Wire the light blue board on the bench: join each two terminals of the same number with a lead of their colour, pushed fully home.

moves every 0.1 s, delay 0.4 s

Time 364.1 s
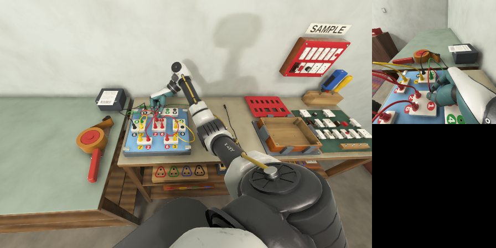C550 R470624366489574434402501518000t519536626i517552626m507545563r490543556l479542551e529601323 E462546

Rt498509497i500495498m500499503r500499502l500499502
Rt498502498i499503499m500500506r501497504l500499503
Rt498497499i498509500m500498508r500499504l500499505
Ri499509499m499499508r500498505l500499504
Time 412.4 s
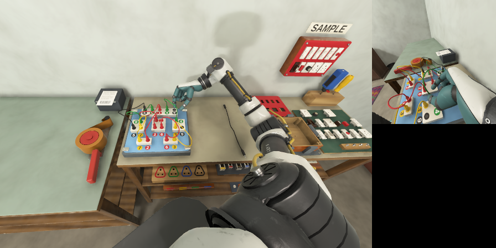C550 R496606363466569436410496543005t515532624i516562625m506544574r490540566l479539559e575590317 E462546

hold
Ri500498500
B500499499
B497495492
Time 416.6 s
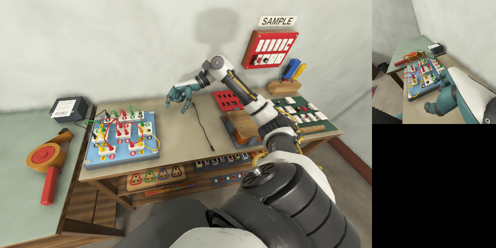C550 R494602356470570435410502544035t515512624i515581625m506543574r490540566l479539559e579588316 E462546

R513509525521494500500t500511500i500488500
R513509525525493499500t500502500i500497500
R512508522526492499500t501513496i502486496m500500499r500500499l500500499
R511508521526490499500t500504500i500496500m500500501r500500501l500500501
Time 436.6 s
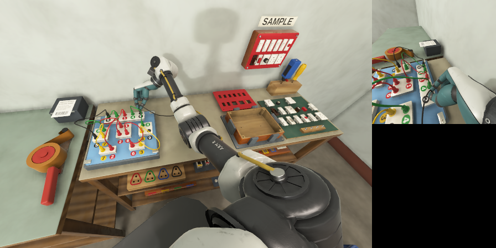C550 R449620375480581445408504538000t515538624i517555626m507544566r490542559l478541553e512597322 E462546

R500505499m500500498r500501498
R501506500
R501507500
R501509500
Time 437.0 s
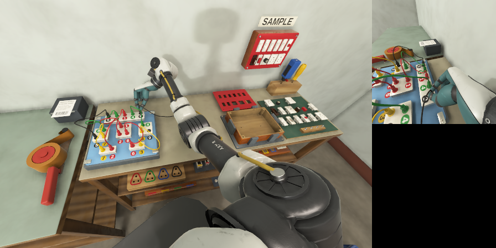C550 R449622376480581445408503538000t515538625i516554626m507545564r490542557l478541552e512597322 E462546

R501509499
R501509499
R502510500
hold
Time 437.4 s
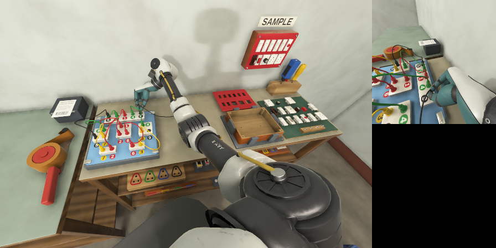C550 R449623376480581445408503538000t516538625i516554626m507545563r490543556l478542551e512596323 E462546

Rt498509497i501493498m500500501r500500501
Rm500500502l501499501
Rt498510497r500499502l501499502
hold
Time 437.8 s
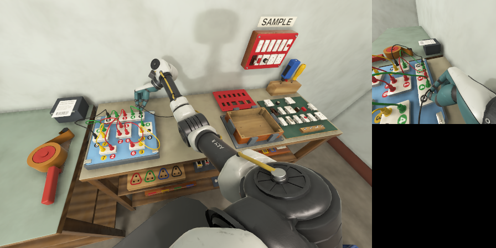C550 R449624377479581445408502538000t518537625i516553625m507545563r490543556l478542551e511596324 E462546

R501506498
R501503498
R500500499
R500498499i501492497
R500497498r500500499l500500499
R500497498
Rt499507497i500496498m500499501r500500501l500500501
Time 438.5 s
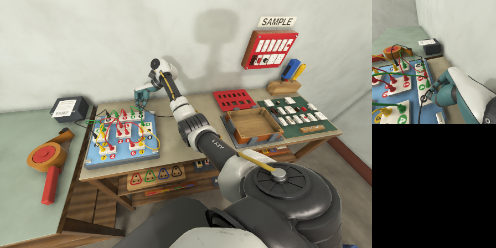C550 R449624377480581445408503538000t517537625i517553626m507545565r490542558l479541553e512596323 E462546

Rt499501499i500503500m500501504r500498503l501499504
Rt499496499i499507500m500500505r500498507l500499503
Ri499507500r500500504l500499505
Rt499496500m500500503r500500504l500499504
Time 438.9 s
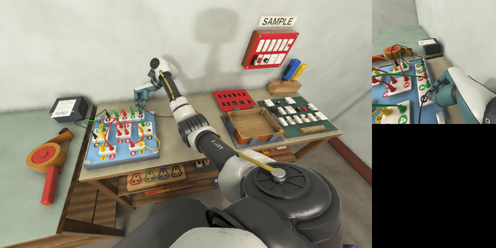C550 R449623376480581445408504538000t516536625i516553625m507545565r490542558l478541552e512596322 E462546

Rt500498500
Rm499500502r500500502
R500496499
R502489503
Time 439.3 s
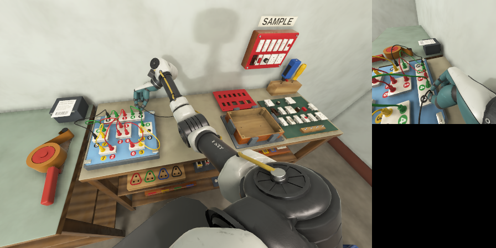C550 R449623376480581445408504538003t515534624i516559625m507545570r490540563l478540556e512596322 E462546

R504480508m500499501
R507469509502501499500
R509459508505503497500m500499501
R512450505509507495500m500499501
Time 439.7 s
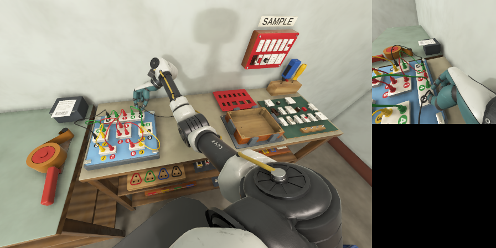C550 R449623377480581445408504538006t515532624i515561625m506545572r490541566l479539559e512596322 E462546

R514445501513510493500
R522445498516513492500
R530447497518516492500
R542459498519518491500
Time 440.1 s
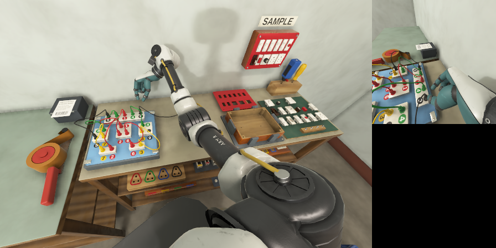C550 R452609381481584449409504541005t515532624i515561625m506544574r490541566l479539559e512591325 E462546

R551476498519518490500
R557490500518518489500
R558500501517518488500
R552515501513518486500
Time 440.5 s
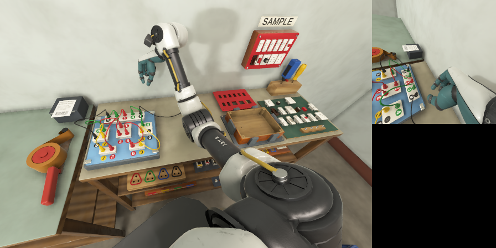C550 R463588382483595475420501560005t515532624i515561625m506543574r490541566l479539559e515593325 E462546

R544530500510519483500
R530543500507519482500
R517551500505517482500
R509556500504516482500
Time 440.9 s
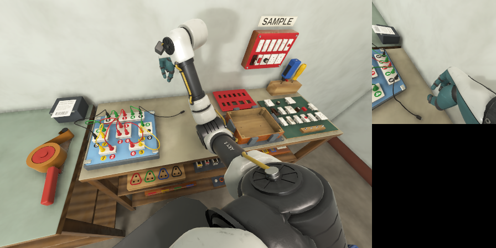C550 R486585384495600504439494579005t515532624i515561625m506543574r490541566l479539559e528600323 E462546

R507557500503516483500
R506552499502513485500
R506545499502509488500
R505536500501505493500
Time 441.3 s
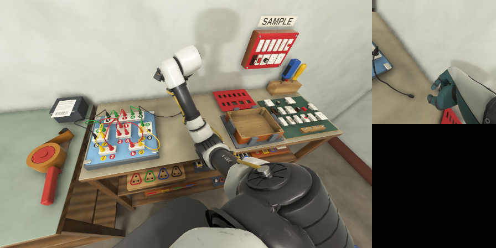C550 R499603385521597512461497592005t515532624i515561625m506543574r490541566l479539559e527612313 E462546

R504526499
R502514499500500499500
hold
R499499499
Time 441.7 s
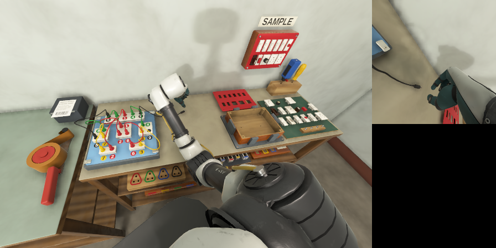C550 R502624385540591510477500597005t515532624i515561625m506543574r490541566l479539559e521621300 E462546

hold
hold
hold
hold
R497497501501494498500
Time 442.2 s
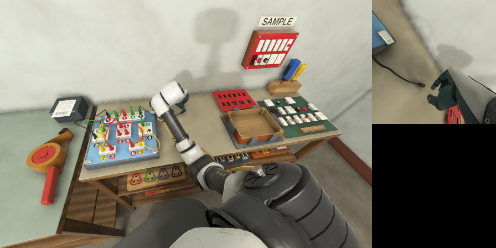C550 R503629386541591509477500597005t515532624i515561625m506543574r490541566l479539559e522623297 E462546

R495497503503486496500
R495498501504479494500
R497498499504475493500
R498499497504474493500
R498500498504475493500
R496502502504481495500
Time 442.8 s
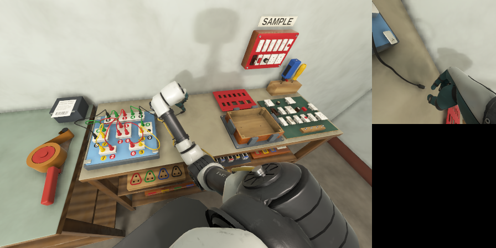C550 R502629387543589515468499595005t515532624i515561625m506543574r490541566l479539559e523623296 E462546

R494504505503488497500
R495503504
hold
R499498499500500500500
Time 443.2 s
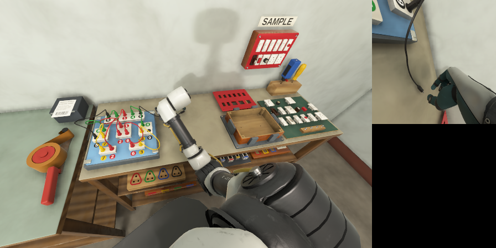C550 R501629387543583535437499577005t515532624i515561625m506543574r490541566l479539559e530626293 E462546

hold
hold
hold
hold
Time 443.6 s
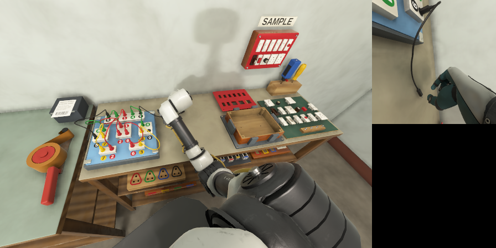C550 R499630389541581542429500570005t515532624i515561625m506543574r490541566l479539559e532626293 E462546

R498505497505500496500
R497511495510500492500
R495514493512500490500
R495512493513500490500
R495513494513500490500
R496514495512500491500t500501500i500499500
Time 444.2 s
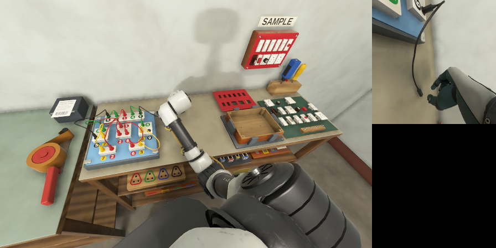C550 R499632389544578545429499570005t515532624i515561625m506543574r490541566l479539559e531627291 E462546

R497513496508500494500t500504499i500496499m500500499r500500499
R499511498t500504500i501496500m500501500r500500501
R500507499t500502500i500498500m500501500r499500500
R501503499t500503499i500497499m500500497r500500498l500501498
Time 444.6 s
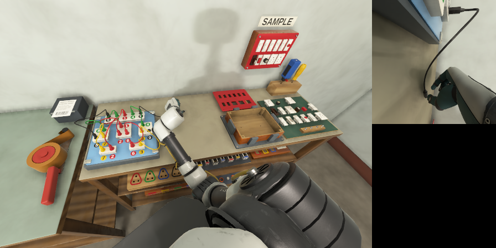C550 R497637388554561558429497570005t515532624i515561625m506543574r490541566l479539559e527631280 E462546

R503501500t501500500i500499500m500499500r500499500l501500500
R505500502t501503499i500496499m500499499r500500499l501500499
Ri501496499m500500498r500501498l500500498
Rm500500497r500500497l500500497
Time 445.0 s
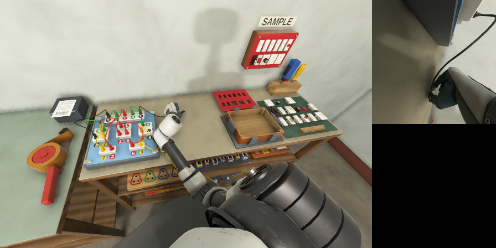C550 R497642387556556561428496570000t514535624i516558625m506544574r490541566l478539559e526632276 E462546

Rt501502500m500500497r500500497
Rm500500497r500500497l500501498
Rm500500497
Rr500501498
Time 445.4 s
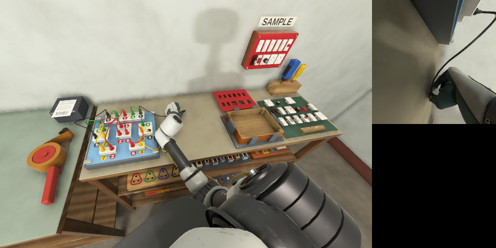C550 R498642388556556561428496570000t515537623i516556625m506544571r490541563l479539557e528632277 E462546

R501500499498500501500t501502499m500500499
R502498500495501505500
R502494500492501510500
R502489500491500512500
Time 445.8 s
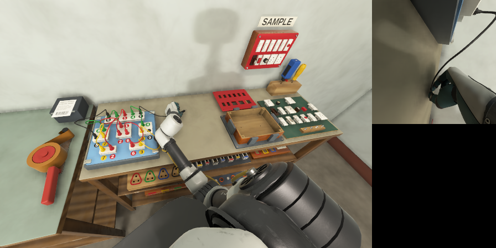C550 R498642388556556561428495570000t515537623i516556625m506544568r490541560l478540555e528632277 E462546

R501482500493499509500t500501500
R500483499495500506500i500498500r500500501
R499490498
R499496498
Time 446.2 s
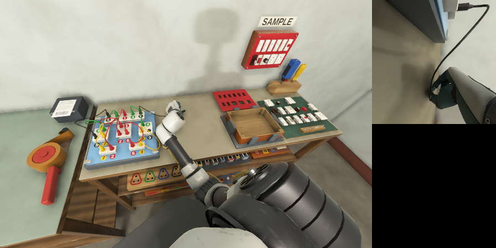C550 R499641388550566556429494570000t515537623i517555625m506544567r490541559l478540554e529631279 E462546

R499498499t500503500i500498499m500500501
hold
R499493498500499500500
R498484496498498500500
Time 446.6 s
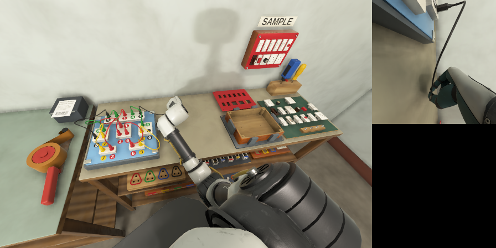C550 R498637388545573552430493571000t515537623i517555625m506544567r490541560l478540554e530630283 E462546

R497473495494496502500i500497499
R496465494489492503500
R495462494485487504500
R495462494482485504500
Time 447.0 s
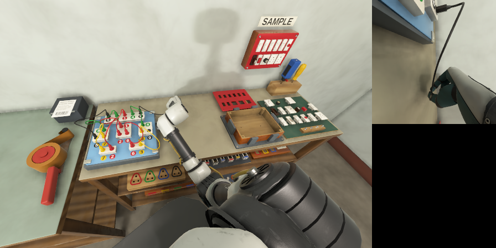C550 R498635388545573552429494570000t515537624i516555625m506544568r490541560l478540554e530630283 E462546

R495463494481484503500
R495464494481484503500t501504499i501496499
R495466494481484504500m500500499r500500499
R496466495480485506500t501505499i501495499m500500498l500500499
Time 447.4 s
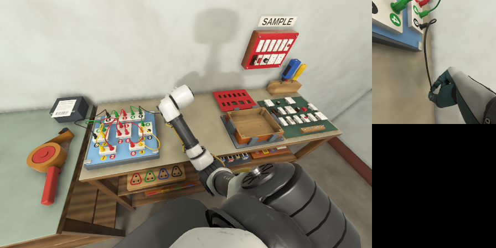C550 R496622386535583544420501560000t515537624i516555625m506544568r490541560l478540554e532626293 E462546

R496466494480485507500r499501498
R494465491480486509500
R489467486479488512500t501506498i501494498m500501499
R484470481479491514500l501501499
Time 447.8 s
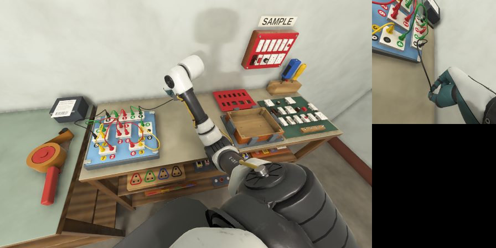C550 R493609383522594527408511538000t515538624i517555625m506544568r490541560l478540554e537614311 E462546

R477475474478494514500
R468481465477498513500
R462494460477501510500
R462511460478503506500
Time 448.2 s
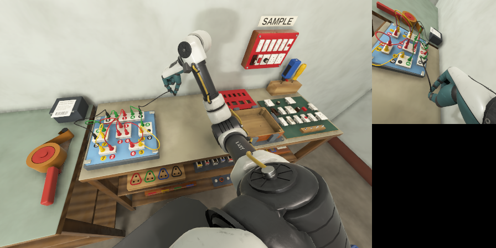C550 R489596377506600501402506517000t515538624i517554625m506544566r490542558l478540553e542599324 E462546

R467528465479504503500t500505499i500495499
R476540474481505501500t500504499i500497499m500499501r500500501l500499501
R484543482485504500500r500499501
R488539487489502500500i501496499m500500502r500499502
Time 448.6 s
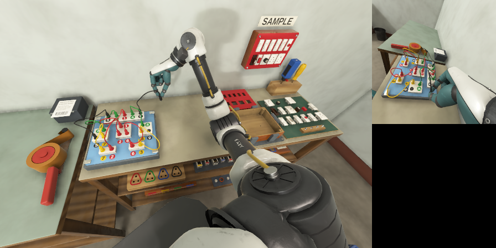C550 R476591362491595470401495514000t515538624i517554625m506545566r490542558l479541553e540597326 E462546

R491532490494501499500l501500501
R493525492497501499500
R495515494
R498506496
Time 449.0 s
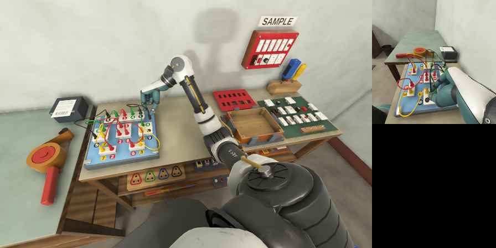C550 R466607351488584448402499521000t515538624i516554625m506544567r490542559l478540554e536607318 E462546

hold
R500498499
hold
hold
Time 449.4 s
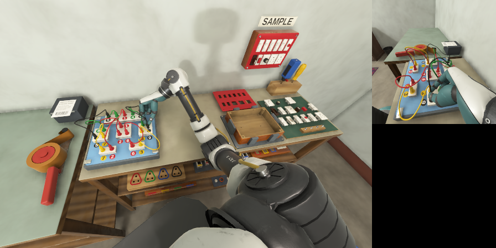C550 R464617349488582444402500522000t515538624i517554626m506544568r490541560l479540554e534613312 E462546

hold
R499500499504500501500
R499501499506500501500
R500502499505500500500
R500503499
R500504499
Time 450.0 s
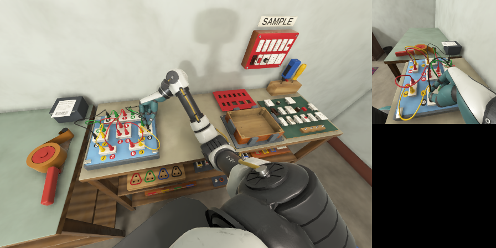C550 R464617349488582444402500522000t515538624i517554626m506544568r490541560l479540554e533613312 E462546

R500504499
hold
hold
hold
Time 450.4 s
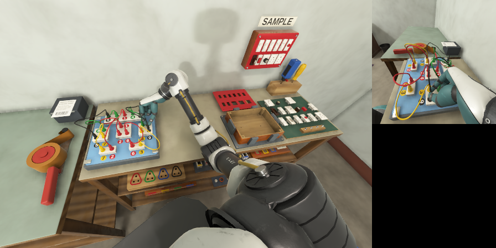C550 R464618349487585449402498522000t515538624i517554626m506544568r490541560l479540554e534614311 E462546

R500504499
R500509499
R500509498
R499507497
